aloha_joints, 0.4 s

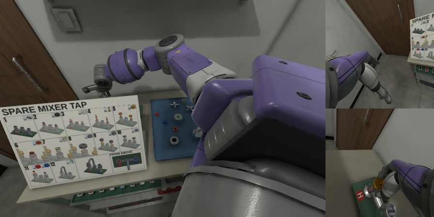R joints 122 48 -116 78 65 -49 64, 647 -326 88, 0 0 -100, 95 -31 0, 32, tips 14 24 124, 24 71 125, 7 71 125, -10 40 63. L joints 101 80 -39 131 84 -96 47, 401 290 319, 0 0 -100, -100 0 0, 96, tips 15 12 123, 21 -106 124, 4 -106 125, -13 -107 122. Torso joints 443. Base. Head -60 43. Camera 123 -72 483, 37 -64 -68, -86 -51 0
[1.767, 1.388, -0.688, 2.279, 1.472, -1.669, 0.822, 1.00, 0.015, 0.012, 0.123, 0.021, -0.106, 0.124, 0.004, -0.106, 0.125, -0.013, -0.107, 0.122, 2.125, 0.844, -2.026, 1.368, 1.130, -0.849, 1.109, 0.34, 0.014, 0.024, 0.124, 0.024, 0.071, 0.125, 0.007, 0.071, 0.125, -0.010, 0.040, 0.063, 0.443, 0.000, 0.000, 0.000, -1.039, 0.742]

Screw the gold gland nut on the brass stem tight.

[1.761, 1.390, -0.691, 2.280, 1.469, -1.663, 0.822, 1.00, 0.015, 0.012, 0.123, 0.021, -0.106, 0.124, 0.004, -0.106, 0.125, -0.013, -0.107, 0.122, 2.070, 0.586, -1.995, 1.129, 1.137, -1.355, 1.813, 0.18, 0.015, 0.031, 0.123, 0.023, 0.067, 0.125, 0.007, 0.067, 0.125, -0.010, 0.040, 0.061, 0.445, 0.000, 0.000, 0.000, -1.037, 0.742]
